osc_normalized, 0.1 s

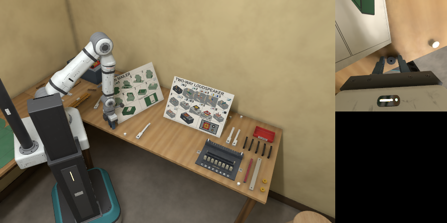R 97 -307 816, 0 0 -100, -97 -23 0, 37. Base. Camera -1058 -98 2012, 64 -35 -68, -44 -90 5

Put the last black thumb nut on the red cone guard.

[0.000, 0.000, 0.000, 0.000, 0.000, 0.000, 0.99, 0.000, 0.000, 0.000]
